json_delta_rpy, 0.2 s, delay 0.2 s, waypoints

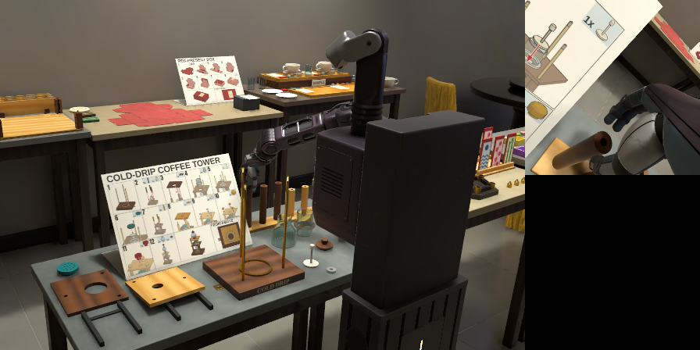R 653 -112 154, 0 0 -100, 100 -1 0, 37, tips 13 14 105, 20 64 105, 5 64 105, -9 34 55, -18 33 50. Base. Camera -735 813 777, 77 -54 -33, -57 -82 3

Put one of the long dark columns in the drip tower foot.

{"arm": {"position": {"x": 0.8, "y": -0.3, "z": -25.1}, "rotation": {"roll": -0.3, "pitch": -0.4, "yaw": 0.3}, "grip": 0.21, "thumb": {"thumb_x": 0.1, "thumb_y": 9.5, "thumb_z": 0.1}, "index": {"index_x": 0.0, "index_y": -12.4, "index_z": 0.0}, "middle": {"middle_x": 0.0, "middle_y": -11.3, "middle_z": 0.1}, "ring": {"ring_x": 0.0, "ring_y": 0.1, "ring_z": -0.2}, "little": {"little_x": 0.5, "little_y": -0.3, "little_z": -0.7}}, "base": {"forward": -0.2, "left": 0.0, "turn_left": 0.0}}
